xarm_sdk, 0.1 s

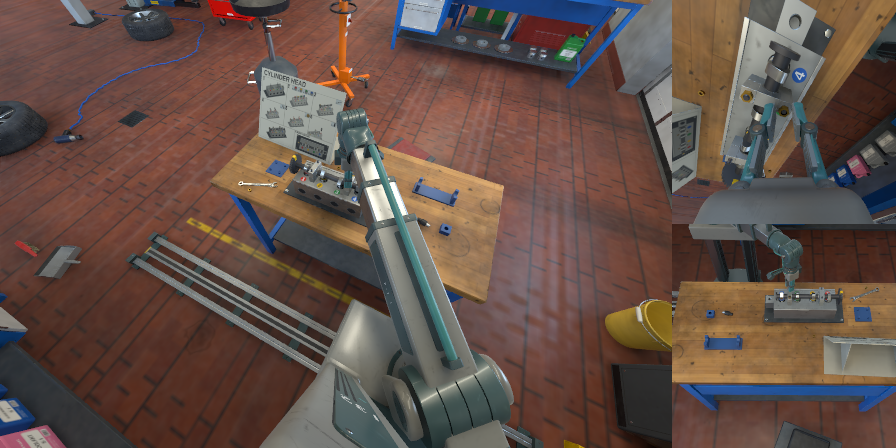R 508 406 163, 0 0 -100, -89 -45 0, 21. Base. Head 27 60. Camera 14 200 777, 45 23 -87, 46 -89 0
arm.set_servo_cartesian([508.4, 406.2, 163.4, -180.0, -0.1, -63.4])
arm.set_gripper_position(190)
base.move(0.0, 0.0, 0.0)
head.move(27.2, 59.9)

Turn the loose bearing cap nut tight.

arm.set_servo_cartesian([508.5, 406.3, 163.5, -180.0, 0.2, -51.8])
arm.set_gripper_position(57)
base.move(0.0, 0.1, 0.0)
head.move(27.1, 59.9)
